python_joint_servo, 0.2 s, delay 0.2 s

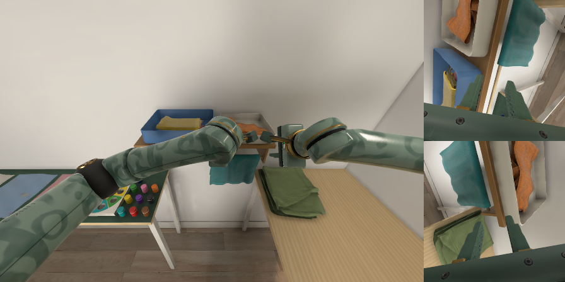R joints 99 56 -92 130 73 -89 15, 507 -207 1198, 76 5 -64, 65 0 76, 37. L joints 77 8 -69 108 78 -135 37, 507 -19 1196, 75 -2 -66, -66 0 -75, 37. Torso joints 430. Base. Head 0 34. Camera 126 0 1486, 83 0 -56, 0 -100 0
right.servo_j([1.730, 0.984, -1.602, 2.265, 1.266, -1.552, 0.255])
right.gripper.move(0.037)
left.servo_j([1.341, 0.138, -1.211, 1.882, 1.356, -2.356, 0.638])
left.gripper.move(0.037)
torso.move(0.430)
base.move(0.000, 0.000, 0.000)
head.move(0.001, 0.599)

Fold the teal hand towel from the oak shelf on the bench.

right.servo_j([1.514, 0.975, -1.669, 2.305, 0.772, -1.530, 0.427])
left.servo_j([1.246, 0.171, -1.399, 1.904, 0.927, -2.177, 0.625])
